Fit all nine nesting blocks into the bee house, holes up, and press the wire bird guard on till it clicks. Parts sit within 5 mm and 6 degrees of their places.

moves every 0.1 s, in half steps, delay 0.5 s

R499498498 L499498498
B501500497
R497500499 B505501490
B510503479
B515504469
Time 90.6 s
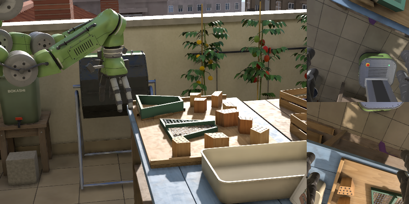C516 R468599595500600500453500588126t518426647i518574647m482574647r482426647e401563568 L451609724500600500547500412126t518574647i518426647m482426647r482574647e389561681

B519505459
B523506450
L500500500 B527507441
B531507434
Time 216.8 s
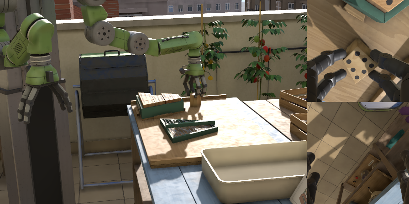C516 R417599570500600500572500569126t518426647i518574647m482574647r482426647e372563627 L547637762500600500441500581034t518525646i518475647m482475646r482525647e480569724

Lm500504500r500501500
Lt500494498i500508498m500507497r500492498
Lt500489497i500515496m500513495r500485496
Lt500487497i500517495m500516494r500482495
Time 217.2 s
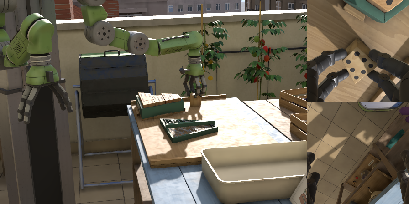C516 R417599571500600500572500569126t518426647i518574647m482574647r482426647e372563627 L547637762500600500441500581034t518525646i518475646m482479646r482525646e480569724

Lt500489497i500515495r500483495
Lm500515494
hold
L498490501t499491497
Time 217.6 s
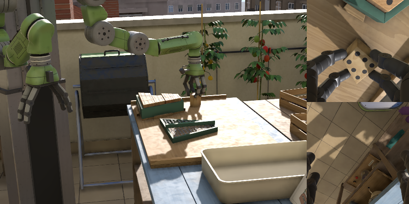C516 R417599570500600500572500569126t518426647i518574647m482574647r482426647e372563627 L547637762500600500441500581031t519524646i518477646m482482646r482524646e480569724

L498478501e497500499
L497450499e497494499
L496426501
L488412500500490500500t499489496i500517494m500517493r500481494
L477418498500478500500t499487495i500520493m500520492r500479492
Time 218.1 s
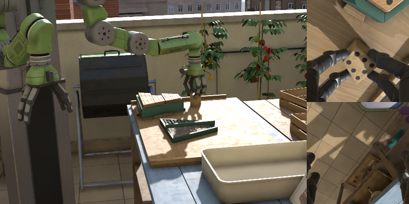C516 R417599570500600500572500569126t518426647i518574647m482574647r482426647e372563627 L547637762500600500441500581027t519522646i518478646m482483646r482523646e480569724

L460442497500460500500t499486494i500522491m500522490r500477491
L444470498498440501500
L431488497498426501500
L426494496498420501500i500521492
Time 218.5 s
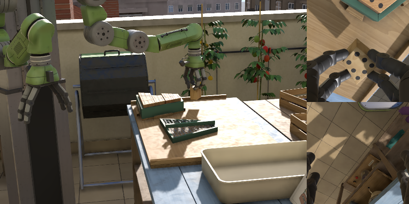C516 R417599571500600500572500569126t518426647i518574647m482574647r482426647e372563627 L547624762501600500439500579027t519522646i518478646m482483646r482523646e479566724

L423498495499416503500
L421498496499416503500
L422498498498416501500e447506477
L424500497498416501500e449520476
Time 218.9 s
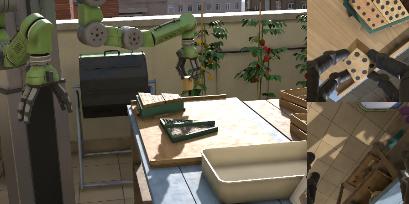C516 R417599570500600500572500569126t518426647i518574647m482574647r482426647e372563627 L536616761501600501413501549026t519521645i518479645m482483645r482523646e471563721

L426500496498416501500e453522476
L426498496498420501500e455518475
L436498497498430501500e461514477
L448500498499444503500
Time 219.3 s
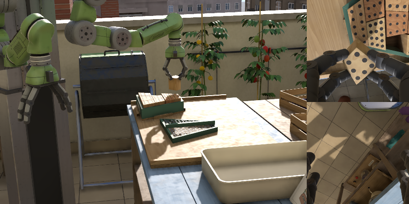C516 R417599570500600500572500569126t518426647i518574647m482574647r482426647e372563627 L520615761500600500400500490026t519521645i518479645m482483645r482523646e458563716

L466506499499464503500
L481510500500480500500
L493512500
L498512501
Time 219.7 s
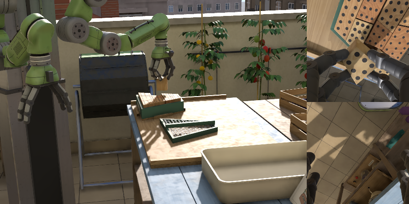C516 R416599571500600500572500569126t518426647i518574647m482574647r482426647e372563627 L506615760501600499421500438026t519521645i518479645m482483645r482523646e449567710

L500508500
hold
hold
hold
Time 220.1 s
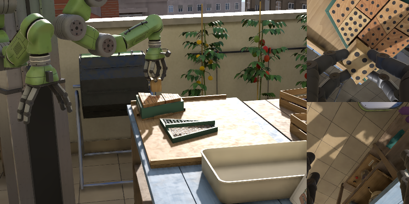C516 R416599570500600500572500569126t518426647i518574647m482574647r482426647e372563627 L501617759500600499434500425026t519521645i518479645m482483645r482523646e446568708

hold
hold
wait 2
R498500501 L498504501
L498510501498500501500
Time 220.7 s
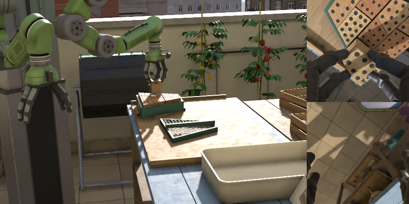C516 R416599570500600500572500569126t518426647i518574647m482574647r482426647e372563627 L501618759500600499434500425026t519521645i518479645m482483645r482523646e446568708

L498514501
L497516499
L496516498
L496512498
L497516499
L497520499t499487496i501521492m501521491r501476491
L499524498
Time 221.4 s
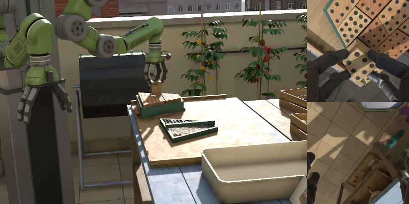C516 R416599571500600500572500569126t518426647i518574647m482574647r482426647e372563627 L501621759500600499434499425026t519521645i518479645m482483645r482523646e446569708

L500528500
L500526500
L498522501
L498518501
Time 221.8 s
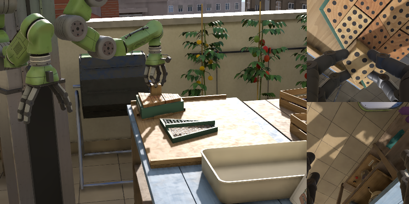C516 R416599571500600500572500569126t518426647i518574647m482574647r482426647e372563627 L501625759500600499434499425026t519521645i518479645m482483645r482523646e445571708

L497512499
L499504498
hold
hold
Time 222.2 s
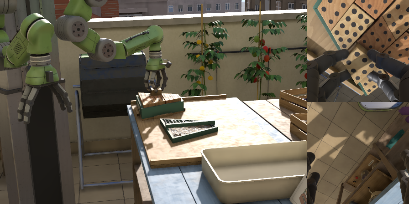C516 R417599571500600500572500569126t518426647i518574647m482574647r482426647e372563627 L501630759500600499434499425027t519521646i518479645m482483645r482523646e445573708

hold
Lt500493497i501511496m501511496r501488496
L498498501t500501500i500501500m500501500r500499500
Li500499500m500499500r500501500
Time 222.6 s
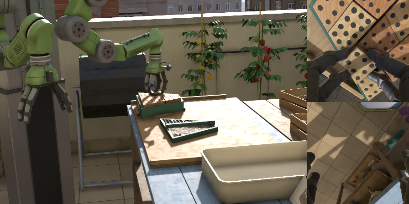C516 R416599571500600500572500569126t518426647i518574647m482574647r482426647e372563627 L501632759500600499434499425027t519521646i518479645m482483645r482523646e445574708

Lt500501500i500499500m500498500r500501500
Lt500502500i500498500m500498500r500501500
Lt500503500i500498500m500498500r500502500
Lt499509500i500491500m500488500r500508500
L498498501t499507500i500491500r500508500
L498490501i500494500r500505500
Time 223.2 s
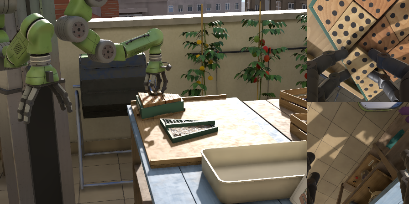C516 R416599571500600500572500569126t518426647i518574647m482574647r482426647e372563627 L501632759500600499434499425030t519523646i518477646m482481646r482525646e445574708

L500482500i500498500m500496500r500501500
L504472495500504500500i500500501
L514468489500512500500
L536476474500528500500
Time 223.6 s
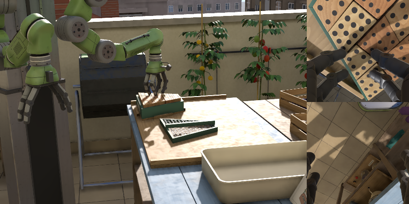C516 R416599571500600500572500569126t518426647i518574647m482574647r482426647e372563627 L501632759500600499434499425044t519530646i518470646m482472646r482531646e445574708

L560490456500548500500
L580498436500566500500
L591500419499580498500
L590500403499586498500e541510497
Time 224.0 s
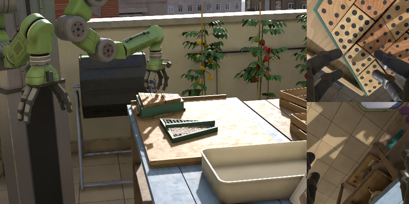C516 R416599571500600500572500569126t518426647i518574647m482574647r482426647e372563627 L503627758500600499431499428048t518532646i518468646m482468646r482532646e446572708

L581498393499588498500e539512491
L566498385499588498500
L552498378499586498500
L536498372497586499500
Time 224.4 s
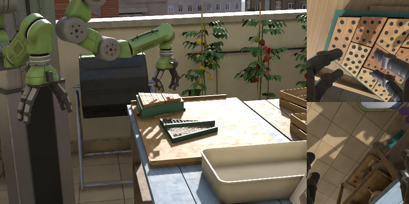C516 R416599571500600500572500569126t518426647i518574647m482574647r482426647e372563627 L518626746499600500406499465048t518532646i518468647m482468646r482532646e452572709

L519498368497588499500
L504498366496588498500
L490498368496586498500
L479502376497582499500
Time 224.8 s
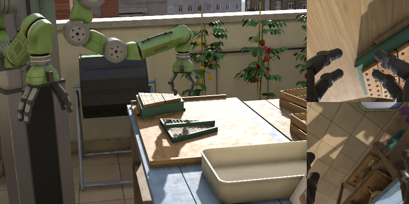C516 R417599571500600500572500569126t518426647i518574647m482574647r482426647e372564627 L534626722499600501404499528048t518532646i518468647m482468646r482532646e459573706

L472512387497576499500
L473534415497558499500
L480548444497540499500
L487544473498520501500
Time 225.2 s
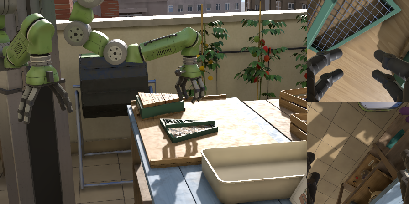C516 R417599570500600500572500569126t518426647i518574647m482574647r482426647e372564627 L536626693499600500440499580048t518532646i518468647m482468646r482532646e460574700

L493530490
L497514499499502498500
hold
hold
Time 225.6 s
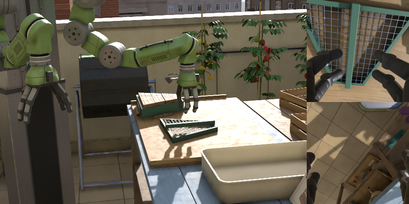C516 R416599570500600500572500569126t518426647i518574647m482574647r482426647e372564627 L531632674499600500479500598048t518532646i518468647m482468646r482532646e458578696

hold
L500504500500498500500t500496501i500505500m500504501r500496501
L501512502
L501524502499498498500t500496500i500505500m500504500r500495500
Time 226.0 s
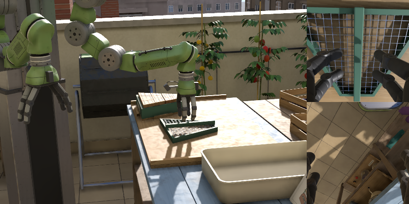C516 R417599571500600500572500569126t518426647i518574647m482574647r482426647e372564627 L531636673500600500483500599048t518532646i518468647m482468646r482532646e457579696

L498532501t500495500i500505500m500505500r500494500
L498528501t500494500i500505500m500506500r500494500
L498518501i500505500r500495500
L498508501t500495500i500505500m500505500r500495500
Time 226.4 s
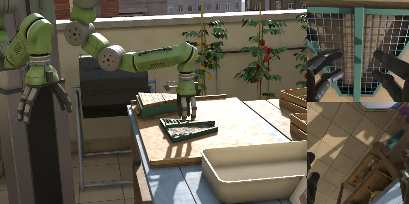C516 R416599570500600500572500569126t518426647i518574647m482574647r482426647e372564627 L531638673499600500482500598042t518529647i518471647m482471647r482530647e458580696

Lt500495500i500505500m500506500r500494500
Lt500495500i500505500
Lt500495500i500505500m500505500r500494500
Lt500495500i500505500m500506500r500494500
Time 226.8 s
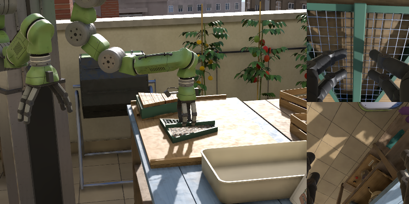C516 R417599570500600500572500569126t518426647i518574647m482574647r482426647e372564627 L531643673500600500482500598030t518523647i518477647m482476647r482523647e457582696

Lt500495500i500505500m500506500r500494500
Lt500495500i500505500m500506500r500494500
Lt500493497i500510496m500510496r500490496
Lt500479489i500530484m500530483r500470483
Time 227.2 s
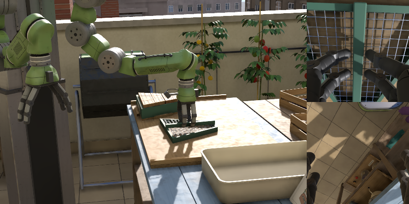C516 R416599570500600500572500569126t518426647i518574647m482574647r482426647e372564627 L531644673500600500482501598019t518517647i518483647m482482647r482518647e457582696

Lt500468479i500545467m500545467r500456467
L498496501t500465475i500548461m500548461r500452461
L498488501t500466476i500547462m500547462r500453462
L498476501t500467477r500454463
L498448501t500467478e503490498
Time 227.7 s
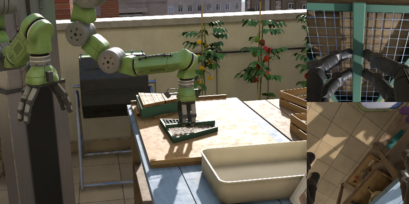C516 R416599570500600500572500569126t518426647i518574647m482574647r482426647e372564627 L531644673500600500482501598012t518513647i518486647m482486647r482513647e457582696

L498422501e508482497
L501412502
L503416508
L511442524
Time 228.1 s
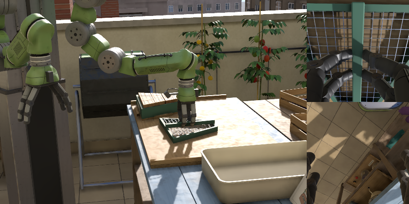C516 R417599570500600500572500569126t518426647i518574647m482574647r482426647e372564627 L531642673500600500482500598009t518511645i518486646m482487646r482512646e457581696

L519470545
L531488573501502502500
L538494595
L534498611
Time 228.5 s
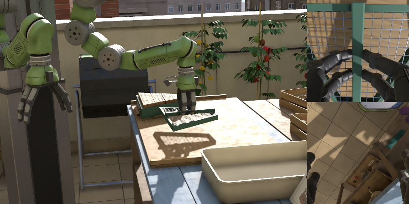C516 R416599570500600500572500569126t518426647i518574647m482574647r482426647e372563627 L531627673501600499482501598009t518511645i518486646m482487646r482512646e458576696

L524500621500502500500
L504498624
L487498623502502499500
L464498617
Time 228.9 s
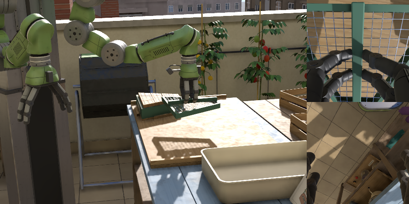C516 R416599570500600500572500569126t518426647i518574647m482574647r482426647e372563627 L536621685500600500483500598009t518511645i518486646m482487646r482512646e463574698

L442498609502502499500e464516521
L422496596e449518514
R497500499 L408496582502502499500e440514503
L397498569503502501500e434510493
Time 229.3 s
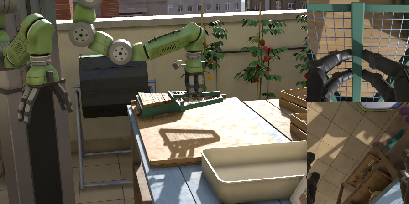C516 R417599571500600500572500569126t518426647i518574647m482574647r482426647e372563627 L540621710499600499484501599009t518511645i518486646m482487646r482512646e465575705

L392500558501502502500e434510486
L403498542501502502500e442508480
L420498528e456504481
L450506516e472508487
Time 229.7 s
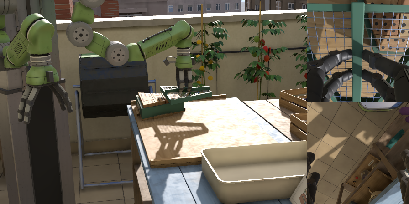C516 R417599571500600500572500569126t518426647i518574647m482574647r482426647e372564627 L528621732500600499485501599009t518511645i518486646m482487646r482512646e455578708

L474514507
L491516504
L497514502
hold
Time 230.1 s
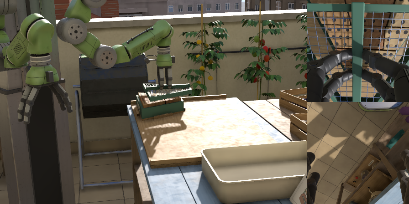C516 R416599571500600500572500569126t518426647i518574647m482574647r482426647e372564627 L507621743500600499487501599009t518511645i518486646m482487646r482512646e443580704

hold
hold
hold
L498504501500502500500
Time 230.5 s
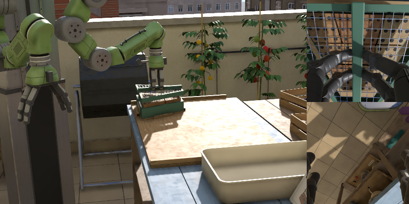C516 R417599571500600500572500569126t518426647i518574647m482574647r482426647e372564627 L502624745500600500487500599009t518511645i518486646m482487646r482512646e441582703

L498510501500504500500
L498514501502504499500
L497516499
L497516499
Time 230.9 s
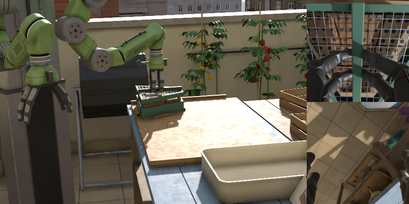C516 R417599571500600500572500569126t518426647i518574647m482574647r482426647e372564627 L502625745500600500487500599009t518511645i518486646m482487646r482512646e441582703

L498514501
L500514500
L500512500
L497514499
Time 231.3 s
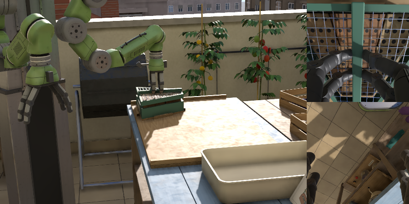C516 R417599571500600500572500569126t518426647i518574647m482574647r482426647e372564627 L502628745500600500489500599009t518511645i518486646m482487646r482512646e440583703

L497516499
L497520499
L497524499498500501500
Lt500466477i500547464m500547464
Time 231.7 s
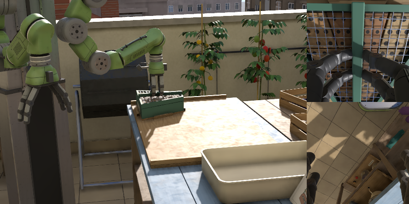C516 R416599570500600500572500569126t518426647i518574647m482574647r482426647e372564627 L502630745500600501489499599009t518511645i518487646m482487646r482512646e440585702

hold
hold
L499518498
L499514498
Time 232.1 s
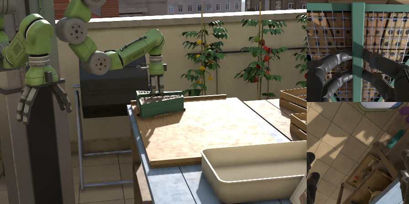C516 R416599570500600500572500569126t518426647i518574647m482574647r482426647e372564627 L502631745501600501489499599009t518511645i518487645m482487645r482512645e440585702

L499506498
L497500499
L498496501
L497494499
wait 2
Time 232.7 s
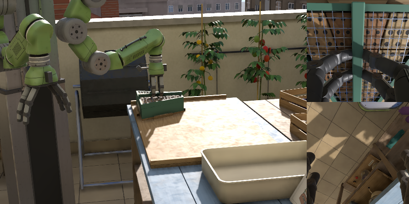C516 R416599570500600500572500569126t518426647i518574647m482574647r482426647e372564627 L502631745500600500489500599009t518511645i518487645m482487646r482512646e440585702

L499496498t500473484i500538475m500538475r500462475
L499498498t500490496i500515494m500515494r500485494
Lt500501500i500500501m500500501r500500501
Lt500501500i500499500m500499500r500501500
